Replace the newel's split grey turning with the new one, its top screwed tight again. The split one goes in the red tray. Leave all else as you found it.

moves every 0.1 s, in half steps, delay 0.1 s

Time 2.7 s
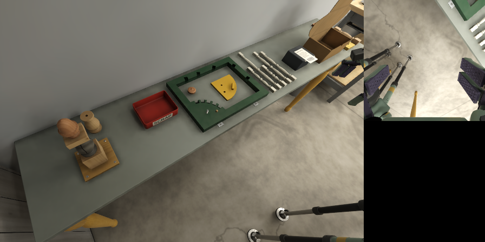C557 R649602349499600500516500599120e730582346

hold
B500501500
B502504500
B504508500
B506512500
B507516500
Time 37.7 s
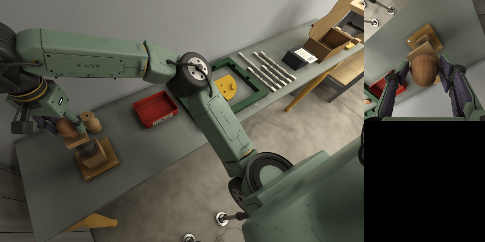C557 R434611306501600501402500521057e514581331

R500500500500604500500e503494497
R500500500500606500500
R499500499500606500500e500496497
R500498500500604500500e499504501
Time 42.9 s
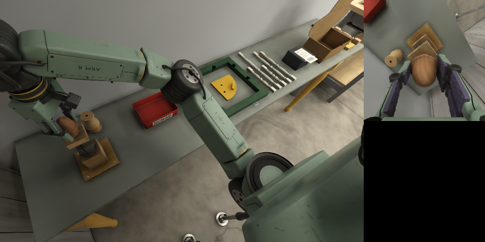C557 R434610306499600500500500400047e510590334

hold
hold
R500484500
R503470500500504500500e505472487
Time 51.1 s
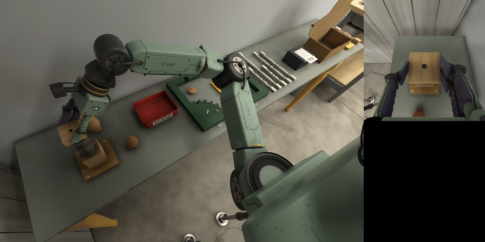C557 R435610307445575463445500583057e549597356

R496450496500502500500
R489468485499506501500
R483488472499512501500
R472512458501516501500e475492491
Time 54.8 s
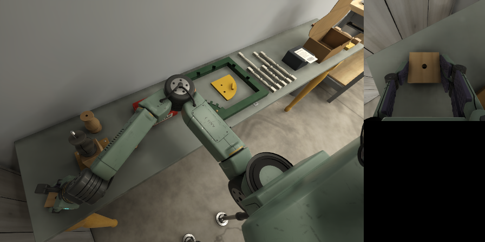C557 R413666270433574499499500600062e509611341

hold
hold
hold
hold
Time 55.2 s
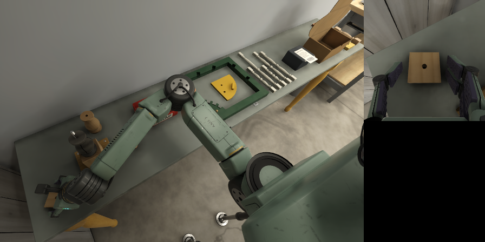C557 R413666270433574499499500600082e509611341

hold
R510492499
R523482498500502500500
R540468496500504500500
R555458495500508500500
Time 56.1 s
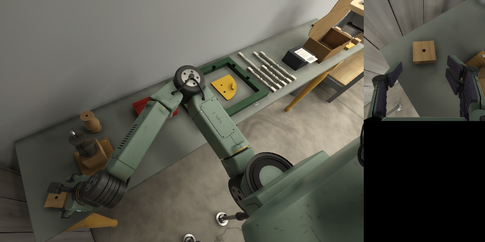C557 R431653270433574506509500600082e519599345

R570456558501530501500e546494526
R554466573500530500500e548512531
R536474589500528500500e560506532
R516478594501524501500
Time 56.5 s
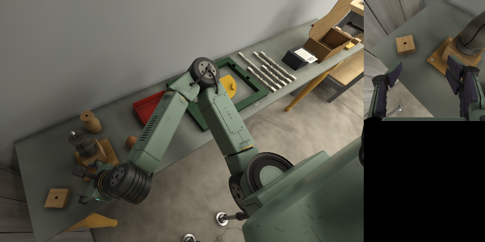C557 R445644283435573520530501596082e530599351

R494484590501520501500
R475490576501516501500
R458496558500514500500
R452498542500512500500
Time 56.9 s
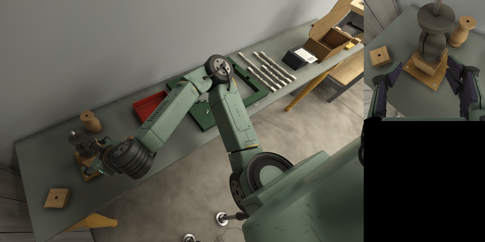C557 R441641302438572530544501590082e537600354

R458498525501508501500
R470500514501506501500
R484500507
R496500501
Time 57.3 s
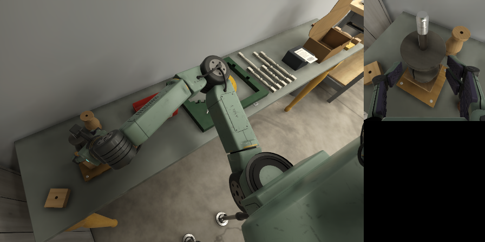C557 R435641306439572533548500588082e533600352

hold
hold
R500500500500500500460
hold
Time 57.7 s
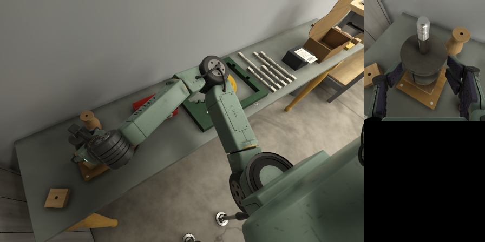C557 R434641306439572533548500588082e533600352

hold
hold
hold
hold
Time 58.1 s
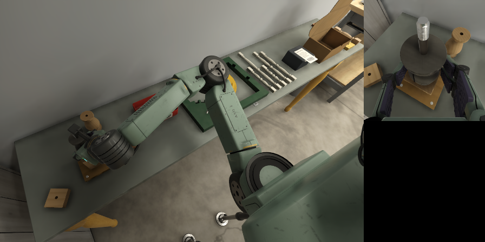C557 R434641306439572533548500588055e533600352

hold
hold
hold
hold
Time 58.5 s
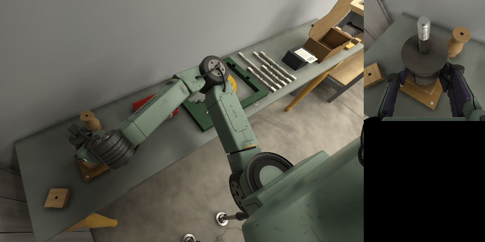C557 R434641306439572533548501588053e533600352

hold
hold
R500486500
R500468500
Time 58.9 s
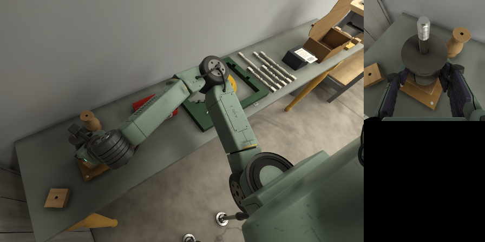C557 R434640306439572533548501588053e533599352

R500444500
R500426500
R500416500e495484491
R500412500e486498494
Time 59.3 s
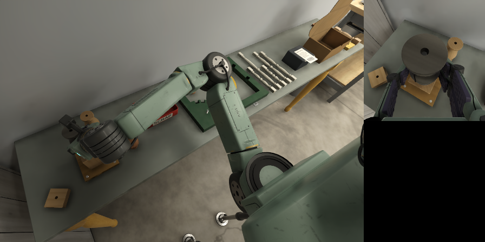C557 R434625306439572533548500588053e533595351

R499410501e488488490
R500412500
R501414501
R501428501
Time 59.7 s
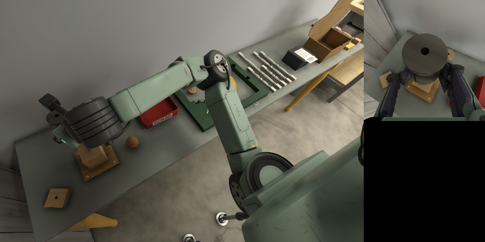C557 R434607306439572533548500588053e532590348

R505452509
R514478517501502501500
R527506532500504500500
R538528544500504500500
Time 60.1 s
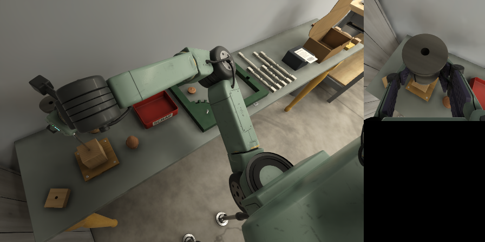C557 R439602311439572534549500587053e535588348

R549546558500506500500
R554552567500512500500e561544536
R555556571500518500500
R555558574500524497500e569520521
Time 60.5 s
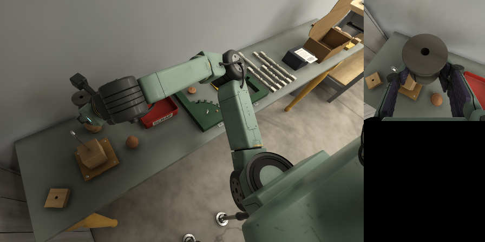C557 R450614325443571540558501582053e549597356

R555558574500526497500e570510514
R557558573500528500500
R557560573500526500500
R558560571501522499500
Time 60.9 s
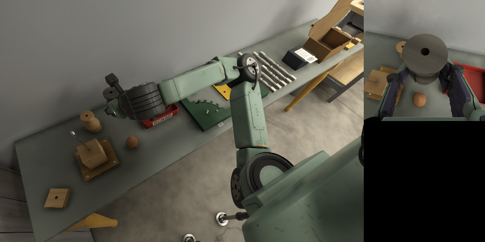C557 R461625339450572549571501571053e564601359

R558560569500518497500
R560560570499518499500
R558560569500516500500
R558560566500514500500
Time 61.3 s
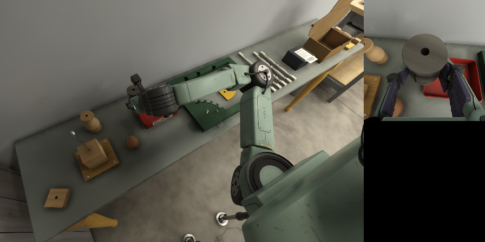C557 R475639356458572556580500560053e579610360

R554554561500512500500
R548546554500512500500
R535532538501508499500
R523520525501506499500
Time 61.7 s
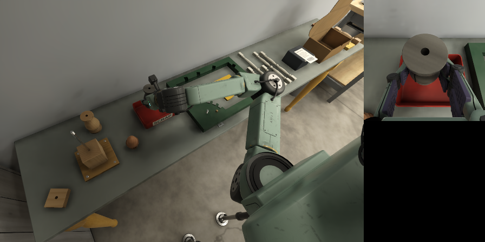C557 R483648365462572558584500555053e592617358

R510510510
hold
hold
hold
R500514500
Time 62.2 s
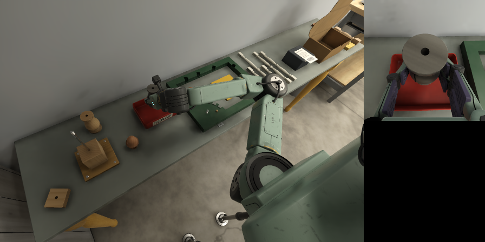C557 R485649367463572559585500553053e593618358

R500530500
R500546500
R500552500
R501544499
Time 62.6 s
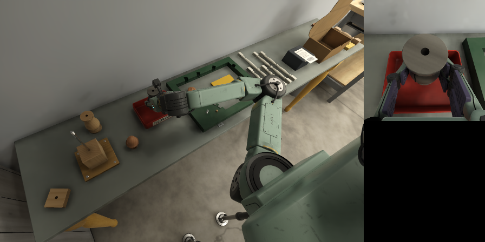C557 R485656367463572559584500554053e593622358

R501528499
R500514500
hold
hold
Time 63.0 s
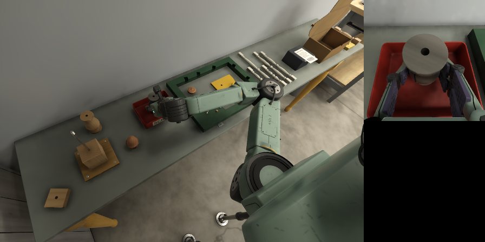C557 R485662367463572559584500553053e593624358

R500500500500500500529
hold
hold
hold
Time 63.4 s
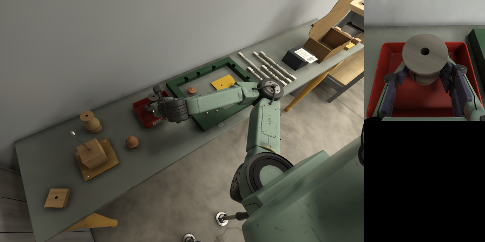C557 R485662367463572559584500553066e593624358

hold
hold
hold
hold
R504488496
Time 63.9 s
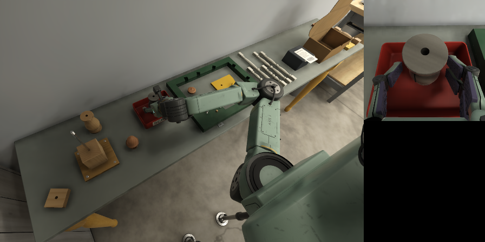C557 R485662367463572559584500553082e593624358

R506472492500498500500
R506450483500496500500
R506432478500494500500
R504416475500490500500
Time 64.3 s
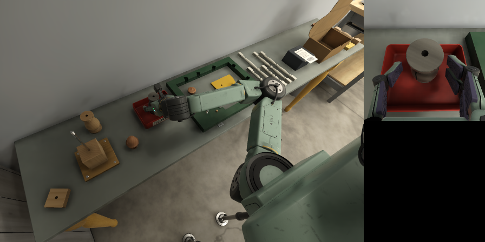C557 R486654364462572558583500555082e594620358

R498410472500484500500
R484416474500478500500
R471432481500474500500
R455456490500468500500
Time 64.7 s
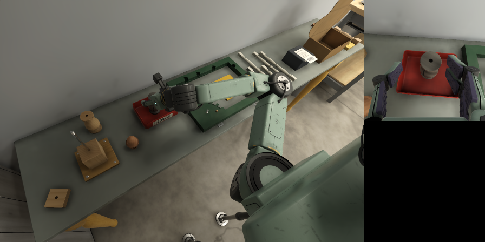C557 R484636358454572553576500565082e594613357

R444480495500464500500
R428496496499460501500
R417504493500458503500
R411508484501456501500
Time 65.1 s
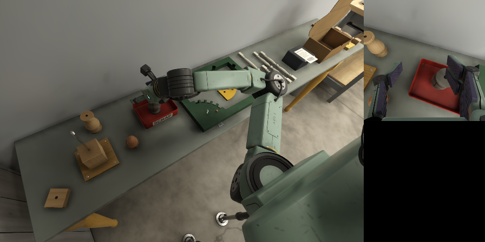C557 R471632357442572538555500583082e588617359

R408510474501456501500
R406510464500458503500
R405512457500458503500
R412516456501456501500
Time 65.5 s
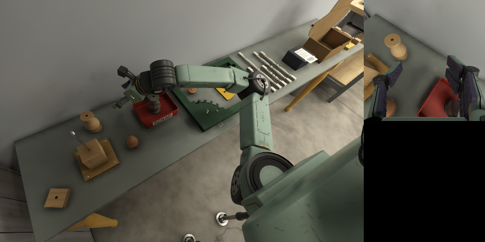C557 R451634351432571518527500596082e573621362

R421520459500456500500
R433524464499458501500
R449526474500462503500
R465522483500470503500
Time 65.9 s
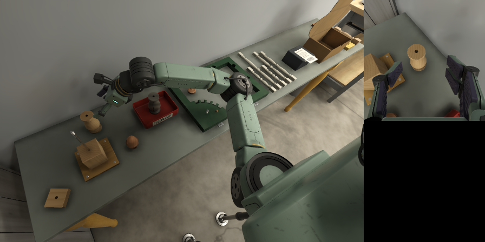C557 R434639343430571495492500600082e561627363

R479516489500480500500
R490508493
R497502497500498500500
hold
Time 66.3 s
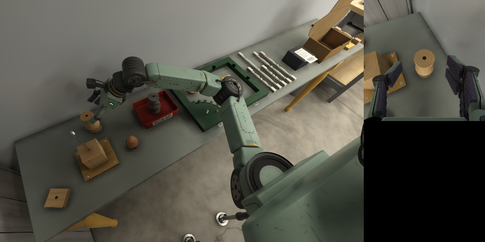C557 R431641341431571488483500599082e558629363

hold
R497514500
R493530498
R486552499
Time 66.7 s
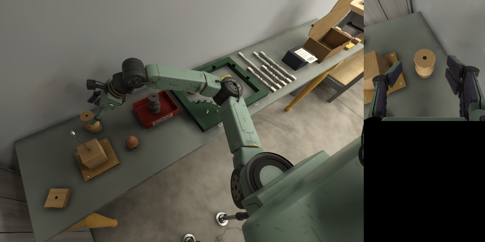C557 R430645341430571488483500599082e558630362

R480568499
R475572496
R473568495
R477552496
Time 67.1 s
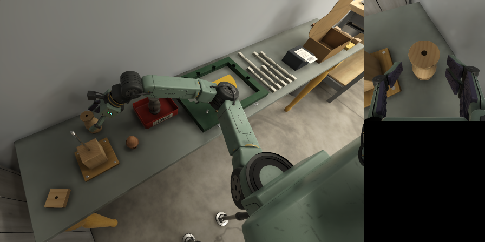C557 R426658340431571488483500599082e555637362

R485534498
R493516498
hold
R500500500
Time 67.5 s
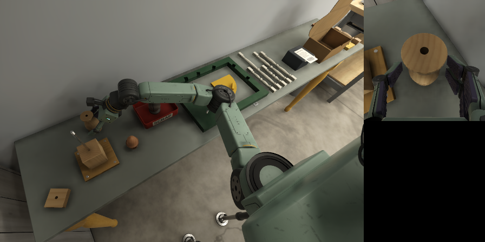C557 R424663340431571488483500599082e554640361

R500500500500500500461
hold
hold
hold
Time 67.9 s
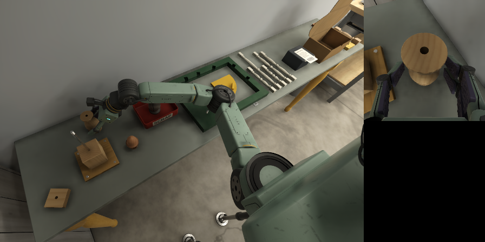C557 R424663340431571488483500599067e554640361

hold
hold
hold
hold
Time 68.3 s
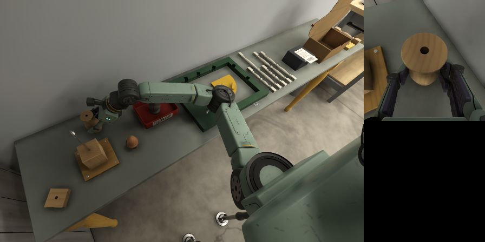C557 R424663340431571488483500599053e554640361

hold
hold
hold
hold
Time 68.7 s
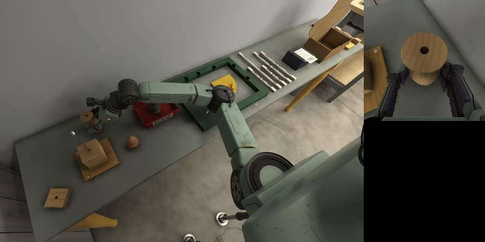C557 R424663340431571488483500599053e554640361

R502486496
R502470490
R503446483e497478503
R506426480500502500500
R508408476
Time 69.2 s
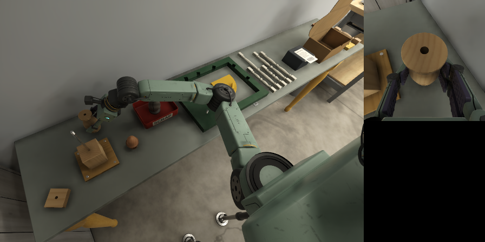C557 R424655338430571488483500599053e552635362

R507398472500502500500
R507394472500502500500
R505394473
R504394475500502500500
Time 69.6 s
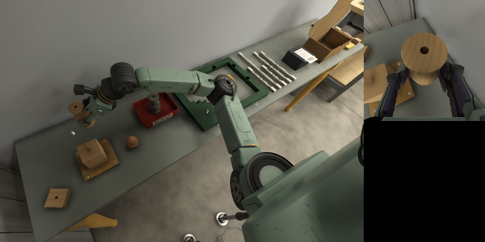C557 R426634332430571490485500599053e549621361

R504396472
R507398463
R512406454500502500500
R518422440500504500500e486448485
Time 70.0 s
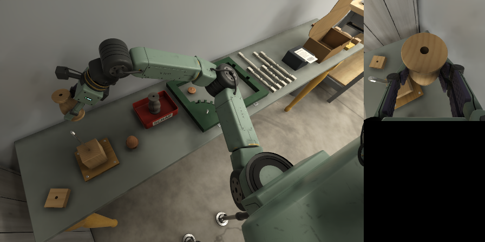C557 R427612325430571490486500599053e546607358

R524440429500504500500
R525470430501504501500
R525496441
R521514458499502501500
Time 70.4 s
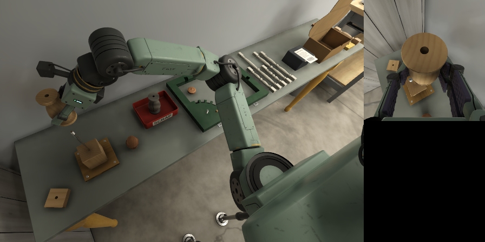C557 R432602311430571493489499599053e545599356

R515518475
R506512489499500499500
hold
R500500500
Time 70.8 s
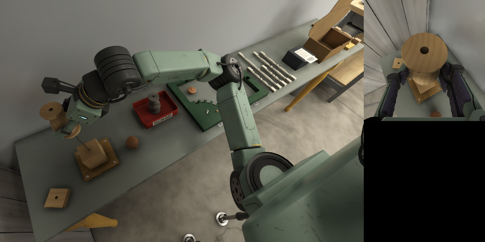C557 R435605306430571493490500600053e545600356

hold
hold
R500502500
R500504500
R500508500
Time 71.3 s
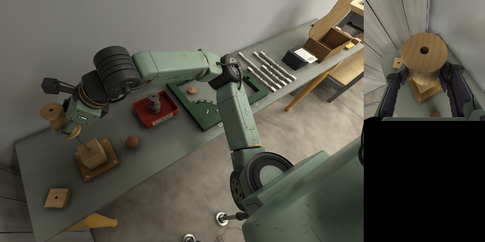C557 R435605306430571493490500600053e546600356

R500510500
R500510500
R501510501
R501510501
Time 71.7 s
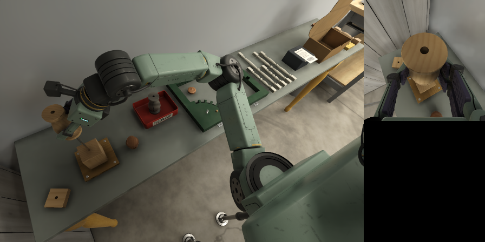C557 R435608306430571493490500600053e546601357

R500510500
R500510500
R501512499
R501512499
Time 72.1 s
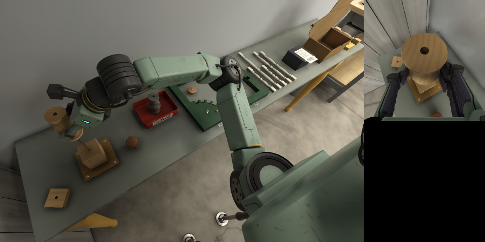C557 R435610306430571493490500600053e546602357

R500510500
hold
hold
hold
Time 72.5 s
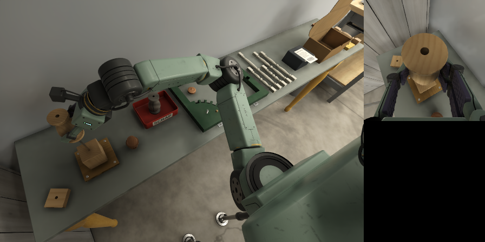C557 R435611306430571493490500600053e547603358

R500514500
R500532500
R500552500
R500566500
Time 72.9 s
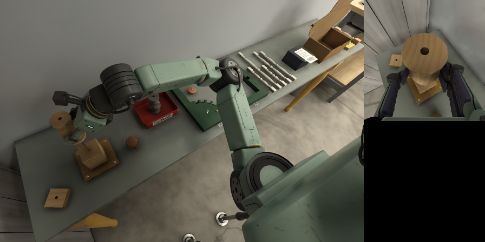C557 R435619306430571493490500600053e547606359

R500574500
R501576501e505544509
R503570500
R503562500
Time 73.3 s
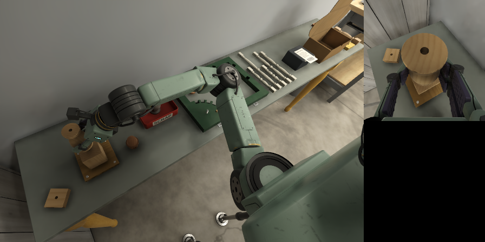C557 R434635306430571493490500600052e549614360

R503550500
R503530500
R503514500
hold
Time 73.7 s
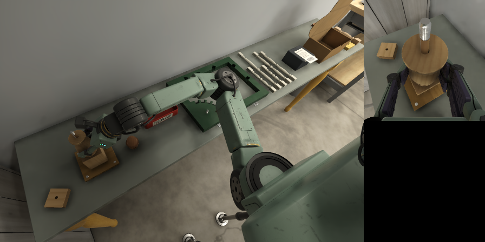C557 R434641306429570493490500600052e550618361

hold
R500500500500500500500
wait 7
R500500500500500500530
hold
hold
hold
hold
hold
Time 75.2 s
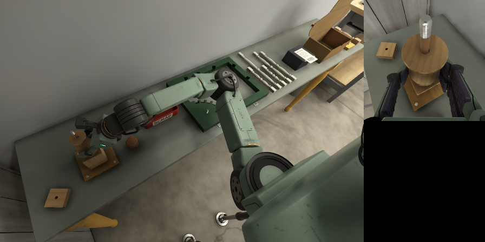C557 R434641306429570493490500600054e550618361

hold
hold
hold
hold
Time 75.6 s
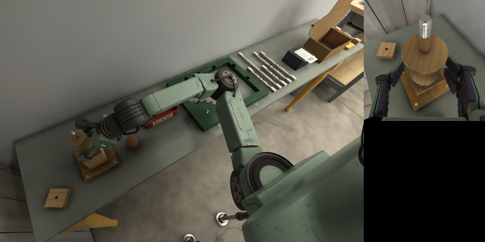C557 R434641306429570493490500600082e550618361

hold
hold
R514496501499500499500
R531490501
R551484496501502499500
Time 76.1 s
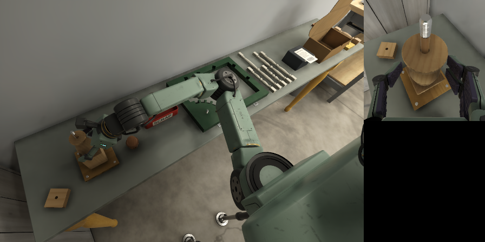C557 R436640306430571493490500600082e552618362

R563484488
R560490471500502497500
R553500454
R536516433500502497500
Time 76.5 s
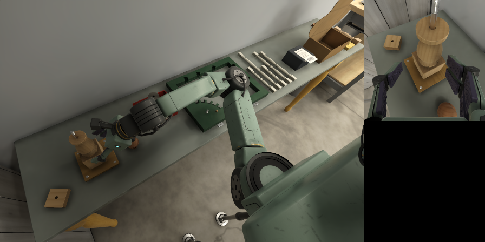C557 R450638301430571494492500600082e559615362

R521530414500504497500
R498538409500504497500
R476542410500504497500
R452542425500504497500
